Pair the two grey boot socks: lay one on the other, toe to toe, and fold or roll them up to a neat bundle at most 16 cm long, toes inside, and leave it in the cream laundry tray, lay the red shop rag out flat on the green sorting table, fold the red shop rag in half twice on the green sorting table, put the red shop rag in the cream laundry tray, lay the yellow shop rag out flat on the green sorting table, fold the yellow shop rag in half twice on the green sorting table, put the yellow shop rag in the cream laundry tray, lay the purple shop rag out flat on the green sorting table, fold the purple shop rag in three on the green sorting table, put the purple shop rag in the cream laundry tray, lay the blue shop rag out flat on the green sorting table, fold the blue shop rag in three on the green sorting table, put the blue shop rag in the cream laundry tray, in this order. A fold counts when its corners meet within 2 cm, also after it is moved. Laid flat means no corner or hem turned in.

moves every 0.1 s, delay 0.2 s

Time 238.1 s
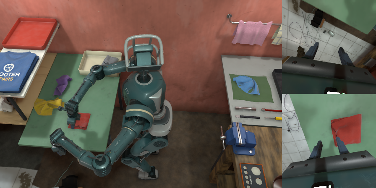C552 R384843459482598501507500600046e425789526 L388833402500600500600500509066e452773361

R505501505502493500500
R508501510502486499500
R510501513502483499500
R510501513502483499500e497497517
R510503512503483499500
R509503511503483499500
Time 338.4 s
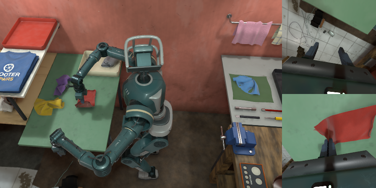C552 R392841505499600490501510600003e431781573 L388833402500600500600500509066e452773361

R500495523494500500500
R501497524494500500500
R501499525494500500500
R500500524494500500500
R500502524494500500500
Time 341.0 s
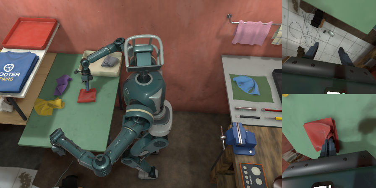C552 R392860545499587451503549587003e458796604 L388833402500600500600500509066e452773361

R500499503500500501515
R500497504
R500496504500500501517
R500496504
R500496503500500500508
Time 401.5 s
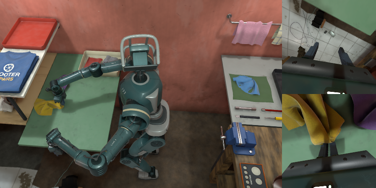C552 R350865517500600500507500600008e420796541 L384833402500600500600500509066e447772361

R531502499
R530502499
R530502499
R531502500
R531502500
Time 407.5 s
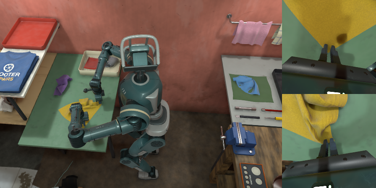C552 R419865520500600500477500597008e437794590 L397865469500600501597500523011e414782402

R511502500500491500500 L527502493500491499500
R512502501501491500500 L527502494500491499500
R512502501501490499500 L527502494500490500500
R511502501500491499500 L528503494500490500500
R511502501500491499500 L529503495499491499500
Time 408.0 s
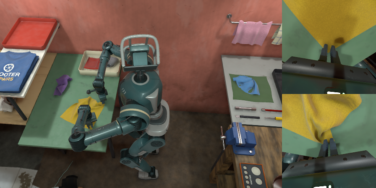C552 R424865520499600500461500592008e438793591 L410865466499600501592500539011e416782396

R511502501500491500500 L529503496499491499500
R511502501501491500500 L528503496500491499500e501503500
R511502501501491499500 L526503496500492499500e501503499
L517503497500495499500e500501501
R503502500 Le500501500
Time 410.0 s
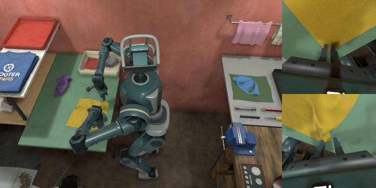C552 R424850519500600500446500584030e438785592 L427865464499600500583500556011e417783394

R494496499
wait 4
R500501500
hold
hold
hold
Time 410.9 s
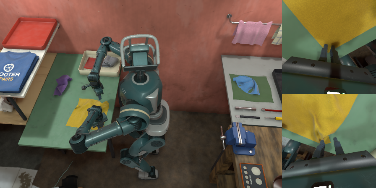C552 R419846518500600500447500585030e436783590 L427865464500600500583500556011e417783394

R500501500500493500504
R501501500500486500508
R502502500500483500500
R502502500500483500504
R502503500500483500500
R501503499500483500504
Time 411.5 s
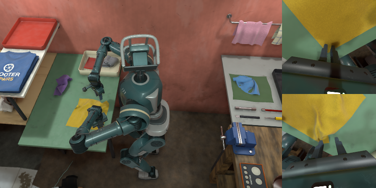C552 R420847518500600500432500573042e436783590 L427865464500600500583500556011e417783394

R501504499500483500500
R501504499500483500504
R502505500500483500500
R501506500500483500505
R501506500500483500500e499499498
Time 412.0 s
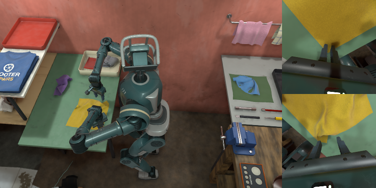C552 R420849517500600500412500548050e436784590 L427865464500600500583500556011e417783394

R501506499500483500504e498497497
R501507500500483500500e499500498
R500507500500483500504
R501508500500483500500
R501508499500483500504
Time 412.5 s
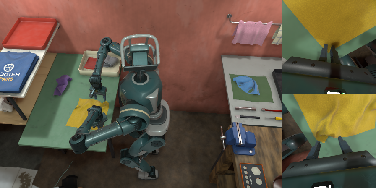C552 R421852517500600500402500518063e435784590 L427865464499600500583500556011e417783394

R500508499500483500500
R500508500500483500503
R500509500500484500500
R500509500500486500500
R500511500500492500500
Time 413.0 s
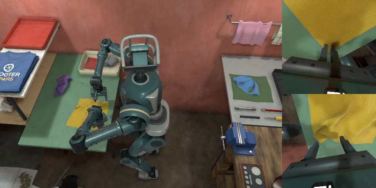C552 R421856517500600500401500486070e435785589 L427865464500600500583500556011e417783394

R500513500
R500514500
R500513500
R500510500500500500500
R499506500
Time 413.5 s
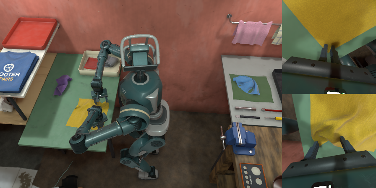C552 R421863517500600500403500477070e435789588 L427865464500600500583500556011e417783394

R500503500
R500503500500500500507
R501502500
R503502501500500500510
R505502501
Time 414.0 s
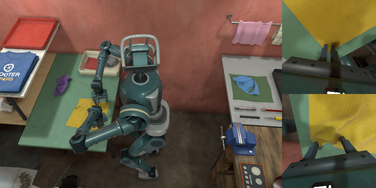C552 R421865517500600500403500476077e435790588 L427865464499600500583500556011e417783394

R505502501500500500507
R504502501
R504502502500500500506
R505502502
R505502502500500500507
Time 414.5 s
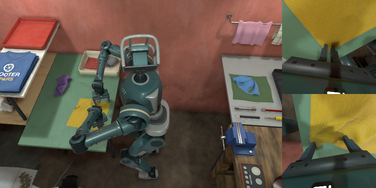C552 R423865517500600500403500476094e435790589 L427865464500600500583500556011e417783394

R504502501
R504502501500500500506
R504502502
R504502502
R503502503
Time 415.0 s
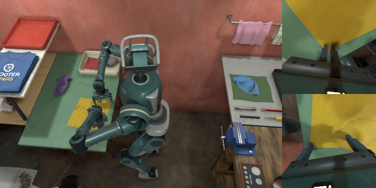C552 R425865518500600499403500476108e436790589 L427865464500600500583500556011e417783394

R502502505
R502502508
R502502509
R501502507501500500500
hold
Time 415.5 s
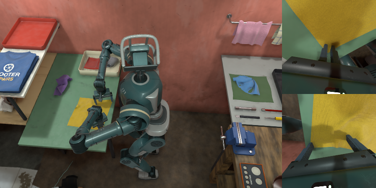C552 R426865520500600499403500476108e438790591 L427865464500600500583500556011e417783394

hold
hold
R500498502 L501498499
R500493502 L501493499
R500489501e499490500 L500489500
R500487500500501500488 L500488500500501500506
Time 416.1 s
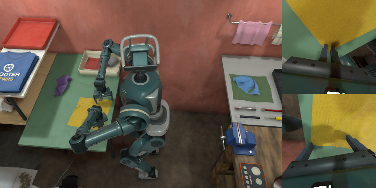C552 R426864521500600500403500476108e438790592 L428864464500600500583500556011e417783394

R500487499500504500500 L500487500500507500500
R501487499500507500476 L500486501500513500506
R502487499500509500500 L499486502500516500500
R502486498500509500482 L499486503500517500504
R503486497500509500500 L499486504500518500500
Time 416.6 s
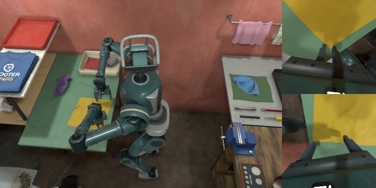C552 R426857521500600500401500483086e438786593 L428857464500600500589500545020e418779393

R504485496500509500485 L500485505500517500504
R506484495500509500500 L499484506500517500500
R506484495500509500485 L499484507500517500504
R506484494500509500500 L499484507500517500500
R507484494501509500485 L499484508499517500504
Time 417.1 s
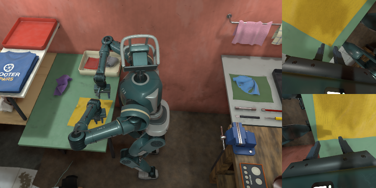C552 R429849519500600500400500500056e438783593 L427849466500600500599500515032e417774394

R508483493500508500500 L499483508499517500500e498488508
R507484493500508500500 L499483508500516500500e499488507
R504489495500505500500 L499489505500510500500e500492503
hold
hold
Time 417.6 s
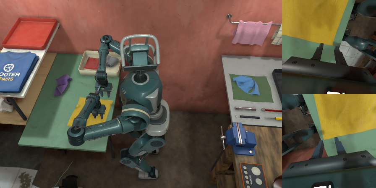C552 R432840516500600500401500516037e436778590 L426840470500600500599500484036e417768398

hold
R503516497500500501500 L504516502
R507532494 L507532504500499501500
R508536494500500501500 L508536505501500502500
R506532495500500502500 L507531504501500502500
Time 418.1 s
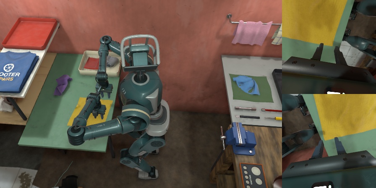C552 R433844515499600500401499516037e435779589 L427844471500600500599500484036e416769399

R505527495500499502500e496514494 L506526503501499502500
R503523497500499502500e497510494 L503523502500499502500
R501518499 L501518501
R500514500 L501514500
R500511500 L500512500
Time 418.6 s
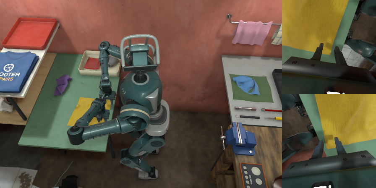C552 R436860512496600500401496515037e433789585 L430859473496600500599504485036e413778404

R500509499 L500510500
R500508500 L499508500
R500507500 L500507500
R500504500
R499503500500500500495 L500503500500500500495
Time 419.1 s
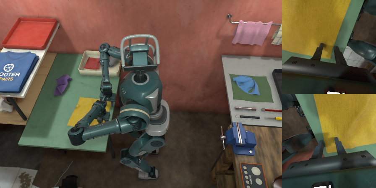C552 R436865512496600500401496515037e433792585 L430865473496600500599504485036e413782405

L499503500
R496503501500500501493 L496502501500500501494
R494503501 L494502501
R493503501501501502494 L492502501501500502494
R493503501 L492502501
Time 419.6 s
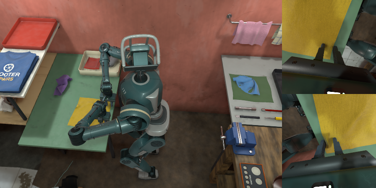C552 R436865512497600500401497515027e433792585 L431865473497600500599503484027e413783405

R494503501500500502494 L493502501500499503494
R493503502500500502500 L492502501
R493503502501501503495 L493502501500500503494
R493503502501501503500 L493502501501500503500
R494503502501500503496 L493502501501500504497
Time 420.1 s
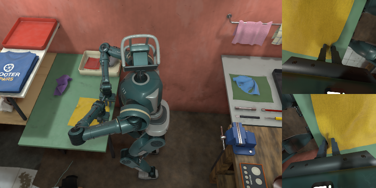C552 R434865513494600500401494515012e433792585 L429865473495600501599505484012e413782405

R493503502501500504500 L493502501501499504500
R493503502501501505500 L493502501501500505495
Le499496502
L495502500500500502500
R494503501501500502495
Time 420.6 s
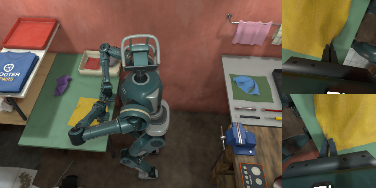C552 R433865513490599501402490515006e433792584 L427865473489599502598511484002e413782405

hold
R495503501
R495503501500501501500
hold
hold
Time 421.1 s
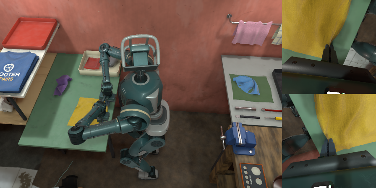C552 R433865513489599502402489514002e433792584 L427865473489599502598511484002e413781406

R491490502500501499500 L492490501500500499500
R486477503500501497500 L487477502499500497500
R486470502499500495500 L486470502499500494500
R485470502499500494500 L485470502499500493500
R482473503499500493500 L482472502499500493500
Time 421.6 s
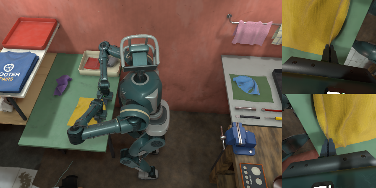C552 R429859513492600501402492516002e433789586 L424859474492600501598508484002e413778405

R479475503499500492500e500482501 L479474503499500493500
R476478503499500492500 L476477504499500493500
R474480503499500493500 L474480504499500493500
R472487504499500493500 L472486504499500492500
R470492504499500493500 L470492504498500492500
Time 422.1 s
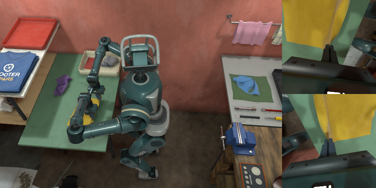C552 R418845515505600499401506516002e434780587 L413845475505600500599495484002e414771402

R468497504499500492500 L468497504498500492500
R468500504499500492500 L468500504499500493500
R468505504499500493500 L468506504499500493500
R470511504499500493500 L470512505499500493500e495511524
R472517504499500493500 L472518505499500493500e496514525
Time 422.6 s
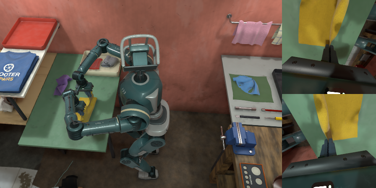C552 R402842517520598497403520515002e430780583 L396842477519598498597481485002e412774409

R474521503500500493500 L474521503499500493500e496517527
R477524503500500493500 L477524503499499493500
R481525502499500493500 L480526502499499493500
R485523502499500494500 L485524502499500494500
R489521501499500495500 L489521501499500495500
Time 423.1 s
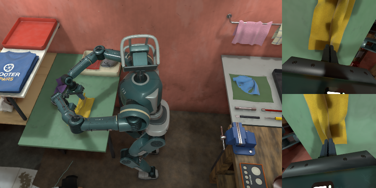C552 R388852519533594496407533515002e425787572 L382852479533594496593467485002e410782423

R492518501499500496500 L493519501499500496500
R494515501499500496500 L495517500499500496500
R497509500500500497500 L497510500499500497500
hold
hold
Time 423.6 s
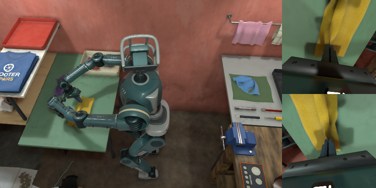C552 R383862519542591494410542514002e422794561 L377862480541591495590458486002e412793437

hold
hold
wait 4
R498500502 L496500500
R496500503499500501510 L492500501499500501510
R495499503499500505507e500493507 L492500501500500505507
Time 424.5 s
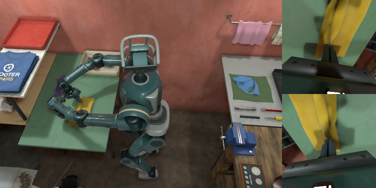C552 R383862519542591495410542514002e422795560 L377862480542591494590458486002e412793439

R495498502501500509513e503490514 L493499501501500509512
R495497500502500511500 L494497500501500511500
R495498500502500511515 L495497501502500512514
R495499502502501512500 L495498501502500512500e496485478
R495500501502501512509 L495499501502500512509e498488480
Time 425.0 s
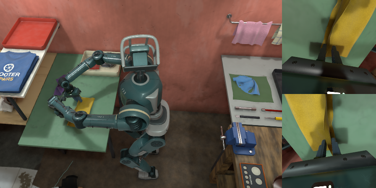C552 R381861520529595496406530514023e423792565 L373862480530595495594470485022e411791436

R495501501501500511500 L494500501502500511500e499491484
R495501501501500510500 L494501501503500511500
R497500501501500507500
R499500500
L500500501500500500500
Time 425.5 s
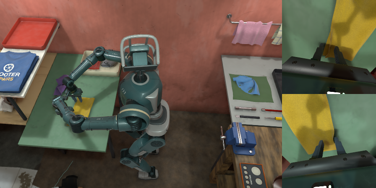C552 R378861521510600498402510516036e425789571 L370862481509600499598491485035e410785425

L500500501
hold
R499502500500500502500
R498505500501500505503
R498505500501500506500
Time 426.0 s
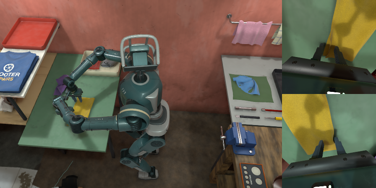C552 R378861521508600498402508515036e425789572 L370862481509600499598491485035e410785425

R499504500501500505500
R500502501501500503500
R501501501500500501496
R502500501
R503500500500500500496
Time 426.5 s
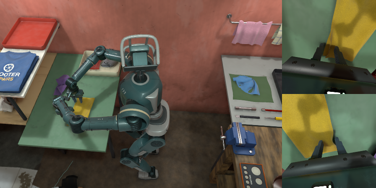C552 R377863521500600500401500515039e426789573 L370862481509600499598491485035e410785425

R505500500
R506500501
R507500501
R507500500
R505500500
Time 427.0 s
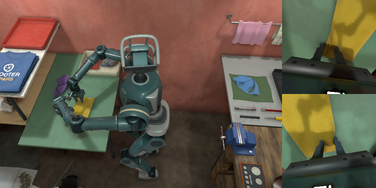C552 R379864521500600500401500515033e427789575 L370862481509600499598491485035e410785425

R502500501500500500497
hold
hold
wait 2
R499500499500500502506
R498499500501500504512
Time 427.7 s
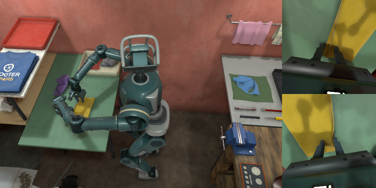C552 R381864521500600500401500515030e427789577 L370862481509600499598491485035e410785425

R497499501501500505500
R496500501501500504509
R496502500500500503500
R497503500500500501500
hold
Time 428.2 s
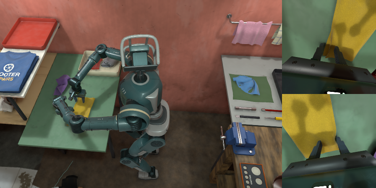C552 R380863521494600501401493515048e428788577 L370862481509600499598491485035e410785425

R500501500500500500503
hold
R500501500500500500504
R501501501
R502501501500500500504
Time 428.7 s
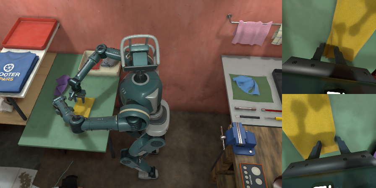C552 R379864521493600501401493515055e428789577 L370862481509600499598491485035e410785425

R502501501
R502501501500500500503
R503501501
R503501501
hold
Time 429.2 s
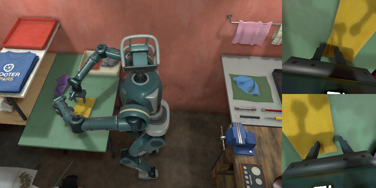C552 R380864522493600501401493515062e428789578 L370862481509600499598491485035e410785425

hold
hold
R502501500500500499494
R503501500500500498487
R503501500
R503500500500500500492
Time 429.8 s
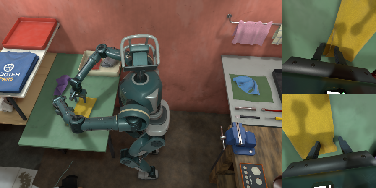C552 R381864522494600501401494515055e428789578 L370862481509600499598491485035e410785425

R504500499500500501500
R504500499500500502492e500496501
R504500499
R504500500501500501494
R504501499500500501500
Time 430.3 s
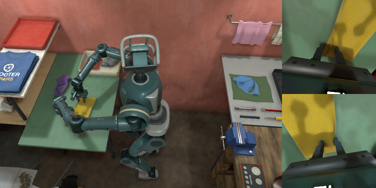C552 R383864522493600501401493515034e429788579 L370862481509600499598491485035e410785425

R504500499500500502493
R504500499
R504500500500500501493
R504501500500500501500
R504501500501500501494
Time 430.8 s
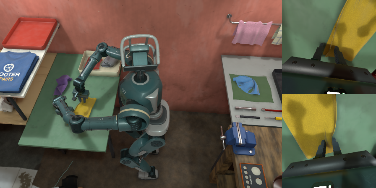C552 R385864521491600501402491515017e429787580 L370862481509600499598491485035e410785425

R504501499501500501500
R504501499500500501494
R504501499500500501494
R504501500500500501500
R503501500
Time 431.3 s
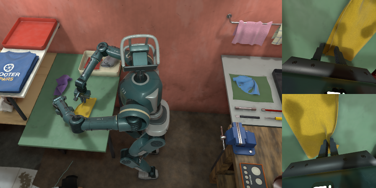C552 R387864521489599502402489516009e430787581 L370862481509600499598491485035e410785425

hold
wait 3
R499501501500500496510
R497502501499500493500
R496502500499500493500
R496501500499500495507
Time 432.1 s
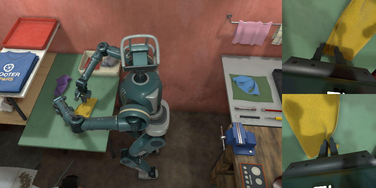C552 R388864521490599502402490516016e430787581 L370862481509600499598491485035e410785425

R496501500
R496501501500500499506
R495501501
R495501501500500499507
R495501500
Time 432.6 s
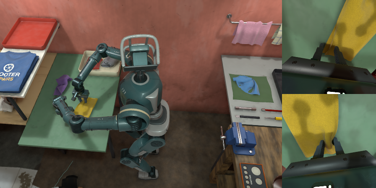C552 R386864521498600500401498516032e429788579 L370862481509600499598491485035e410785425

R496501500500500500507
R496500501
R496500501500500500507
R495501501
R496501501500500500507
